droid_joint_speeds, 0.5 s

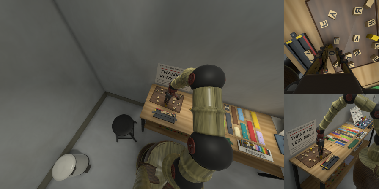R joints -9 23 36 91 -1 30 -53, 577 84 81, 1 -1 -100, 89 -45 1, 25. Torso joints 258. Base. Camera 47 212 956, 52 14 -84, 26 -96 0

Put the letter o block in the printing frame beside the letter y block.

[-0.28, -0.23, 0.13, 0.32, 0.01, -0.20, -0.42, 0.88, 0.000, 0.000, 0.000, 0.000]
